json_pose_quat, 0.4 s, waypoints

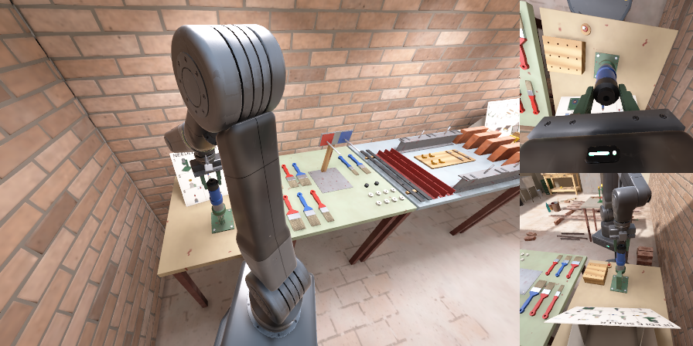R 358 292 283, 0 0 -100, -61 80 0, 45. Base. Camera -87 17 768, 74 14 -66, 19 -98 0
{"arm": {"position": [0.358, 0.292, 0.283], "rotation": [0.003, 0.320, -0.947, 0.001], "gripper": 0.045}, "base": [0.000, 0.000, 0.000]}

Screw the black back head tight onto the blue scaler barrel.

{"arm": {"position": [0.359, 0.292, 0.283], "rotation": [0.003, 0.129, -0.992, 0.001], "gripper": 0.040}}
